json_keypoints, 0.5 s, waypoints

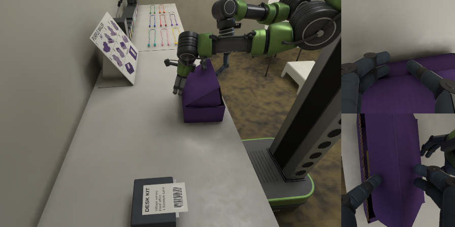R 470 -49 156, 50 40 -77, 85 -5 52, 48, tips 0 -34 145, 12 32 147, -12 32 147. L 610 -20 85, 21 -1 -98, -32 -95 -6, 24, tips 0 21 145, 12 -20 146, -12 -20 146. Base. Camera 683 651 571, -3 -73 -68, -100 8 -3
{"right": {"points": [410.2, -97.4, 248.1, 440.7, -47.5, 137.9, 498.8, -51.3, 173.4], "thumb": [0.0, -33.7, 145.3], "index": [11.5, 31.6, 147.1], "middle": [-11.5, 31.6, 147.0]}, "left": {"points": [584.7, -18.8, 201.9, 602.8, -41.0, 83.3, 616.9, 1.1, 85.9], "thumb": [0.0, 21.2, 144.9], "index": [11.5, -20.5, 146.3], "middle": [-11.5, -20.1, 146.4]}, "base": [0.0, 0.0, 0.000]}

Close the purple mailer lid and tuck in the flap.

{"right": {"points": [407.7, -97.0, 240.4, 440.4, -47.5, 130.7, 497.5, -51.4, 166.8], "thumb": [0.0, -33.3, 146.3], "index": [11.5, 31.6, 147.0], "middle": [-11.5, 31.7, 146.9]}, "left": {"points": [584.8, -18.9, 201.8, 602.7, -41.5, 83.1, 617.2, 1.5, 85.8], "thumb": [0.0, 22.3, 145.9], "index": [11.5, -19.9, 146.8], "middle": [-11.5, -20.4, 146.5]}}
